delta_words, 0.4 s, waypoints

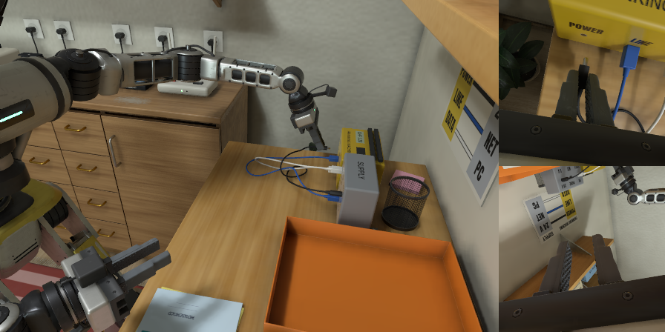R -139 411 380, 76 -1 65, -65 0 76, 26. L 211 500 885, 46 88 -10, -22 0 -98, 10. Base. Camera 552, 1 55 84, 100 -1 0

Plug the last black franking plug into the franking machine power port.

R away 1 ccw 1 L right 2 tipaway 0 close 10 B500500499
